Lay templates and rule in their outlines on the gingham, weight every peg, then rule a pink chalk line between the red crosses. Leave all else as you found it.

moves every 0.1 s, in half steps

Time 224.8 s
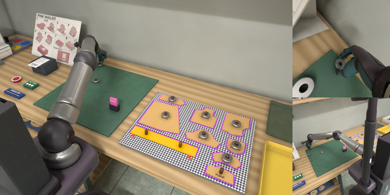C538 R418682576501600500522500598036t515519625i524570625m507571626r490540566l479539559e431617461

Rt502518495i499492498m499491496r500500497
Rt502521495i499491498m499490496l501500497
Rt502522495i499489498m500488497r500500497
Rr500500497l501500498
Rr500500497l500500498
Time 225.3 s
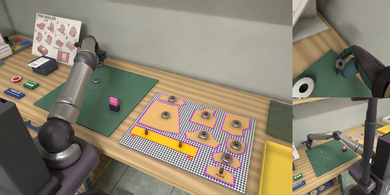C538 R418682576501600500522500598034t515521624i524569625m506570626r490540562l479539556e431617461

Rr500500497l500500498
hold
Rr500501497l500501498
hold
R500490496
R504478494r499501498l500501498
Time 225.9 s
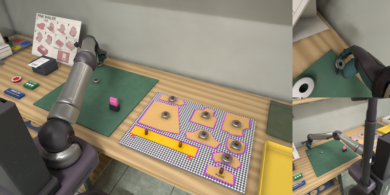C538 R418682576501600500522500598034t515521624i524569625m506570626r490541558l479540553e431617461

R513450480500504500500
R525426465500508500500
R546416435500516500500t501522495r500502499l500501499
R564424408500522500500e552384429
R582448383500530500500e555376412
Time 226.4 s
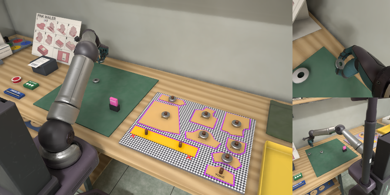C538 R426669566501600501531499595034t515521624i524569625m506570626r490543556l478542551e436603454

R592470367500534500500
R598488360500536500500
R599494357498536501500
R602498355498536501500
R602498355498536501500e508424404
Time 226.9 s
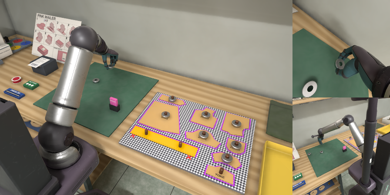C538 R445667539501600501552499585034t515521624i524569625m506570626r490543556l478542551e442581435

R601500353498536501500e505432406
R600500356498536501500e499440409
R599498357498536501500e493446414
R599498357498536501500e489452416
R599498357498536501500e487458419
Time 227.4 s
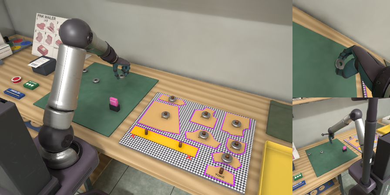C538 R464667511500600500571500570033t515521624i524569625m506570626r490543556l478542551e442568417

R600498356497536499500e484464423
R599498357499536498500e483468426
R600498356500536500500e481472431
R599498357500536500500e481476436
R599498357500536500500
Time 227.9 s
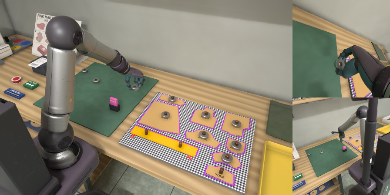C538 R484667483500600500586500550033t515521624i524569625m506570626r490543556l478542551e438562402

R599498357500536500500
R599498357498536501500
R599498357498536501500
R599500357498536501500
R599498357500536500500
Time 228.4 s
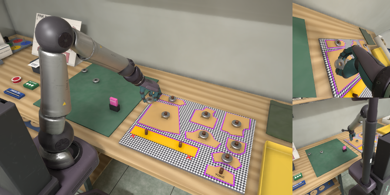C538 R503667456499600500596501528033t515521624i524569625m506570626r490543556l478542551e435559393

R599498357500536500500
R599498357499536498500
R597498358499536498500
R597500358500536500500
R599498357500536500500e534506483
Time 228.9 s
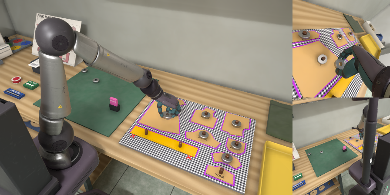C538 R523667428499600500600501504033t514521624i524569625m506570626r490543556l478542551e437559389

R599498357500536500500e540508482
R599498357499536498500e547512483
R599498357499536498500
R599498357499536498500
R599498357500536500500
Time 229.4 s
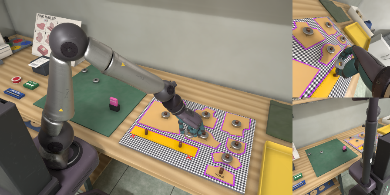C538 R543667400500600500598500479033t514521624i524569625m506570626r490543556l478542551e446561385

R597498358500536500500
R597498358500536500500
R594498361499534498500
R583500376499530498500
R570504398499526498500e558532473
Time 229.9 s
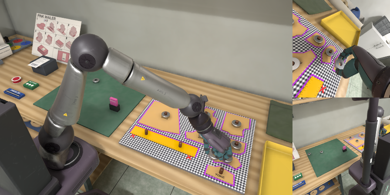C538 R561668374499600501590501457033t514521624i524569625m506570626r490543556l478542551e460567381

R548514427499518498500
R529522454499512498500
R513522478
R504516491
hold
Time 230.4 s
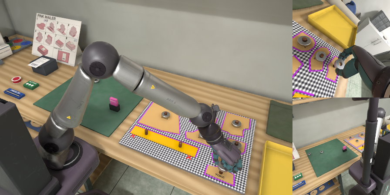C538 R566671366500600500587500451033t514521624i524569625m506570626r490543556l478542551e467571378

hold
R498500501
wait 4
R496498502
hold
hold
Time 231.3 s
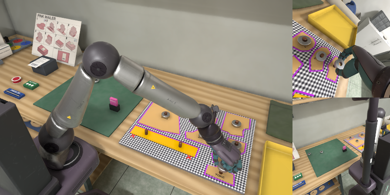C538 R566672366500600500587500451033t514521624i524569625m506570626r490543556l478542551e467571379

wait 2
R496500502
R496504502
R496508502
R496510500
R497512499
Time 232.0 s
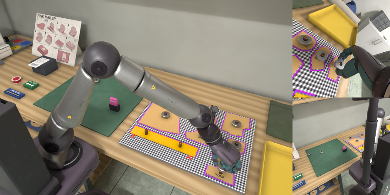C538 R566673367500600500587500451033t514521624i524569625m506570626r490543556l478542551e468571379

R497512499
R497512499
R497512499
R498512501
R498512501
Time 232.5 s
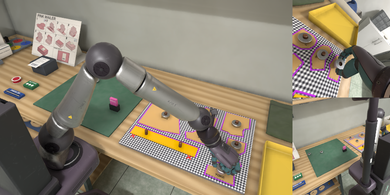C538 R566676366500600500587500451033t514521624i524569625m506570626r490543556l478542551e469572380

R498512501t502521495i498489497m500488495
R497512499
R497512499
R497512499
R497512499
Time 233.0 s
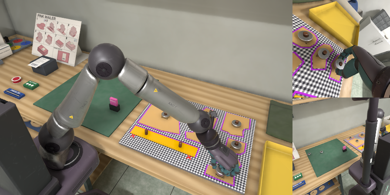C538 R566679367500600500587500451033t515521624i523568625m507570625r490543556l478542551e470573381

R497510499
hold
R498502501
R498500501
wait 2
R497500499t501511498i500495499m500494498
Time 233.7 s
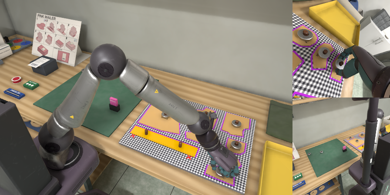C538 R566680366500600500587500451034t515520624i523569625m507570625r490543556l478542551e471574382

Rt501500500i500500501m500500501
Rt500498500i500502500m500502500
R498494501t500496500i499504500m500504500
R496476504t500491499i500512499m500512499r500499502l500499501
R488454513500496500500t500489499i500516499m500516499r500498506l501497503
R470432530500490500500t500494500i501511500m499510500r500499504l500498504
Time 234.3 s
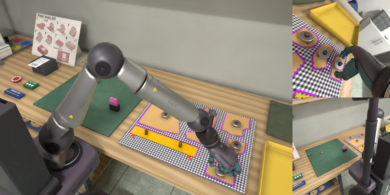C538 R565677368500600500588500452059t515509624i523583625m507584625r490541559l478540553e469573381

R449424555500484500500i500504500m499503500r500497504l501499506
R423438583500476500500r500499505l501499505
R402460605500468500500i500499500m500499500
R390480620501464502500r500501503l500500502e409458510
R385490624501462502500r500500502e412464508
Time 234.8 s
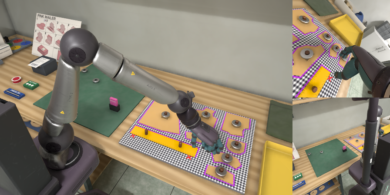C538 R549667386500600500595500469060t515509624i524584625m506584625r490540565l479539559e453564383

R383496628501460502500r500500501l500500501e416470506
R381498629500460500500e420474506
R381500629500460500500
R381500629500460500500
R383500628501460502500
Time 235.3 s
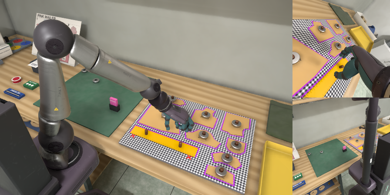C538 R527667411500600500600500496060t515509624i524584625m506584625r490540566l479539559e437558384

R383500628501460502500
R383500628501460502500
R383500628501460502500
R383500628501462502500
R383500628500462500500
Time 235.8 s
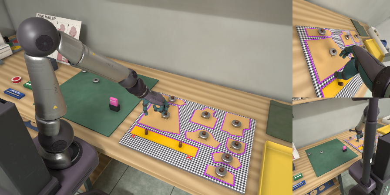C538 R504667437500600500597500522060t515509624i524584625m506584625r490540566l479539559e428557384

R383500628500460500500
R383500628500460500500
R383500628501460502500
R383500628501460502500
R383500628501460502500
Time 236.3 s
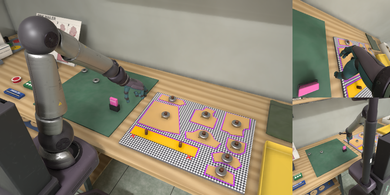C538 R481667462500600499588500548060t515509624i524584625m506584625r490540566l479539559e427557387

R382500626501460502500e527510540
R383500628503460501500
R384500627503462501500
R383498628503462501500
R383498628500460500500
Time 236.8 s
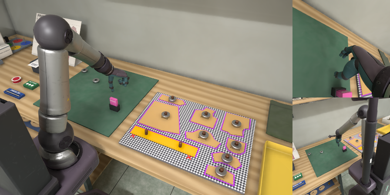C538 R458667488500600500572500569060t515509624i524584625m506584625r490540566l479539559e433559397

R383498628500460500500
R383500628500460500500e528534587
R382500626501460502500e525540590
R384498625503460501500e521546592
R384498625503462501500e514550596
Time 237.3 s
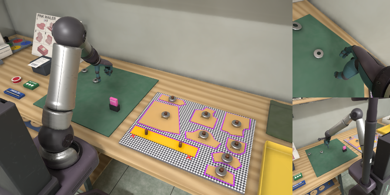C538 R435667514500600499551501586060t515509624i524584625m506584625r490540566l479539559e438566414

R384498625503462501500e510558600
R384498627501462502500
R384498627501460502500
R386498626503460501500
R388500621502462499500
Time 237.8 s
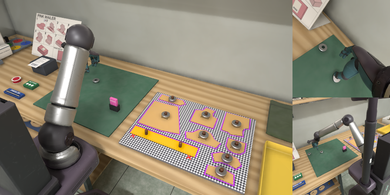C538 R412667540500600499526501597060t515509624i524584625m506584625r490540566l479539559e439579434

R400508608502466499500
R416520591502472499500e477588583
R441534565503480501500e482574563
R464544540503488501500
R483540520
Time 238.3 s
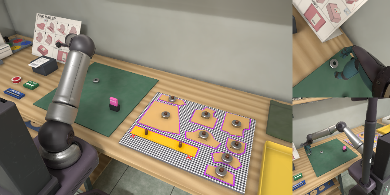C538 R398673555500600499510501599060t515509624i524584625m506584625r490540566l479539559e434594449

R492528506
hold
R501506497
hold
hold
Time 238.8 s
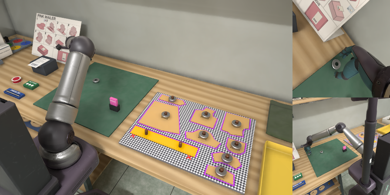C538 R398676556500600500510500600060t515509624i524584625m506584625r490540566l479539559e433596451

hold
R501498497
hold
R503498496
R504498496
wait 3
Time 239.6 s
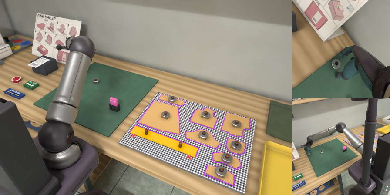C538 R398676555500600500510500600060t515509624i524584625m506584625r490540566l479539559e434596451

hold
R499500498
R499504498
R498514501
R498524501
R498530501
R500530500t500506500i500494500m500494500
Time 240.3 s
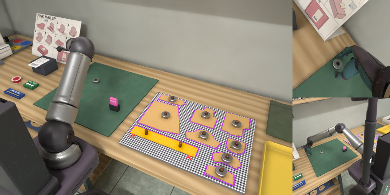C538 R398679556500600500510500600060t515509624i524584625m506584625r490540566l479539559e433598452

R499524498t500512500i500488500m500488500
R499514498t500512500i500488500m500488500
Rt500511500i500488500m500488500
Rt500508500i500495500m500495500
Rt500499500i500499500m500500499
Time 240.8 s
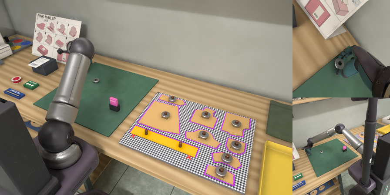C538 R398682556500600500510500600035t514520625i524571626m506570626r490540566l479539559e433599453

R501500497t501508498i499497499m500498498r500500499l500500499
Rt502516496i499492498m500493497r500500497l501500497
Rt503522494i499489497m500490497
R501498497t502520495r500500497l501501497
R501488497t502521495i499487497m500490498r500500497l501500497
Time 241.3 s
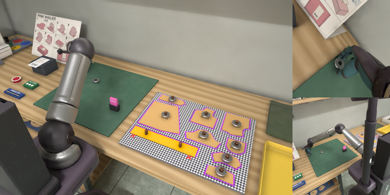C538 R398682556500600500510500600033t515522624i524571625m506570624r490540563l479539556e433599453

R504476494l500500498
R513448482500504500500r500500497l500500498
R530424465500510500500
R554416437500522500500r500501497l500501498e525424438
R576426411500532500500
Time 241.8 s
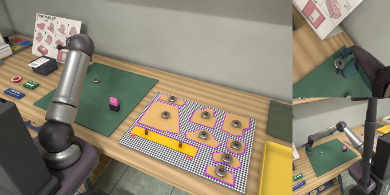C538 R401673552500600500514500599033t515522624i525570625m507569625r491540559l479540553e434592447

R596450387500538500500
R607472375500542500500r499501499l500501499
R613488368498546501500
R616496364498548501500e502428401
R617498363498548501500r500501499l500501499
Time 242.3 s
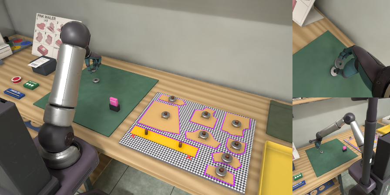C538 R421667529499600500542500591033t515522624i525570625m507569625r490541557l478541552e437573428

R617500363497548499500
R617498363499548498500
R617500363499548498500
R617498363500548500500
R617498363498548501500
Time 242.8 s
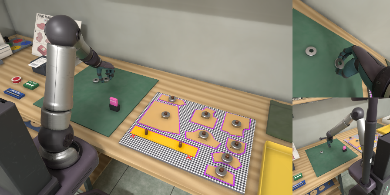C538 R444667502500600500568500573033t515522624i525570625m507569625r490542556l478542551e434563409

R616498364498548501500
R616498364498548501500
R616500364499546498500
R616498364499546498500
R614498365499546498500
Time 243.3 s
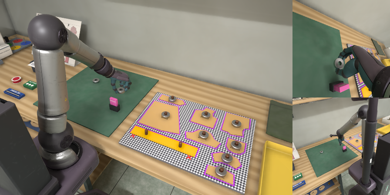C538 R467667476500600500588500548033t515522624i525570625m507569625r490542556l478542551e429558394

R614498365500548500500
R613498363498548501500
R614498365498548501500
R614498365500548500500
R614498365499548498500
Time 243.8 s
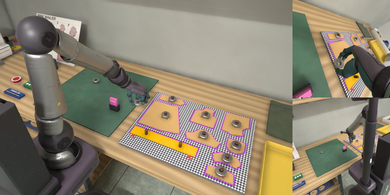C538 R487667452499600500598501520033t515522624i525570625m507569625r490542556l478542551e426557387

R614498365499546498500
R613498363499546498500
R614498365500548500500e531504500
R614498365500548500500e541506502
R614498365499548498500
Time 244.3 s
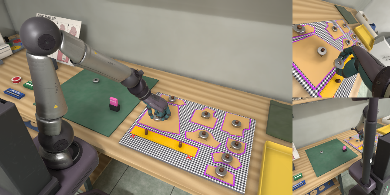C538 R512667424499600500599501485033t515522624i525570625m507569625r490542556l478542551e430557386

R610500367499546498500
R599502381499540498500t504521495i497488497r500501500
R585504397499534498500
R560512428499526498500
R538520454
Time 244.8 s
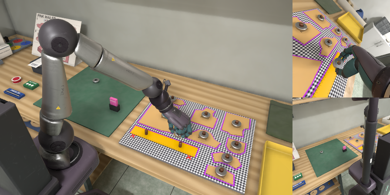C538 R531668401500600500591500459032t516522624i524571625m506567625r490543556l478542551e440559388

R517522476
R508518489500504500500
R502512495
hold
hold
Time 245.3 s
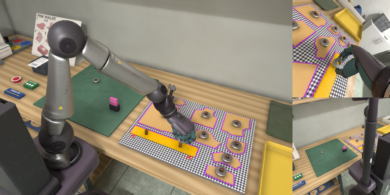C538 R533671398500600500590500456032t516522624i524571625m506567625r490543556l478542551e444561389

hold
Rt501521494m500493497
hold
hold
hold
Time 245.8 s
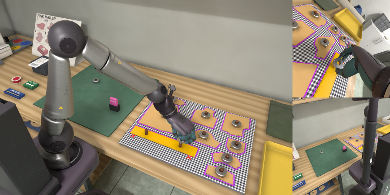C538 R533672398500600500590500456032t515522624i524571625m506567625r490543556l478542551e444561389

R497498499
R496498502
hold
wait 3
R498500496
R496500493
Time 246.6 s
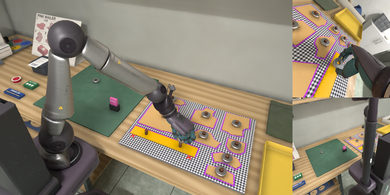C538 R533672399500600500590500456032t515522624i524571625m506567625r490543556l478542551e444561390

R496502491
R495502489
R493502490
R493500490
R494502492
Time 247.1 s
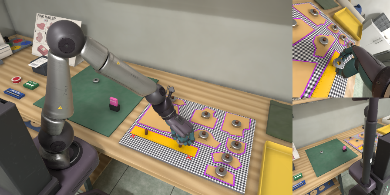C538 R532672397500600500590500456032t515522624i524571625m506567625r490543556l478542551e443560389

R496506493
R498510496
R499512498
R499514498
R499514498
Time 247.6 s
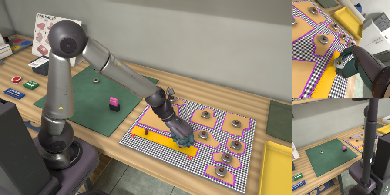C538 R532674397500600500590500456032t515522624i524571625m506567625r490543556l478542551e444561390

R497514499
R500514500t501521495m500494498
R498514501
R499512498
R499514498
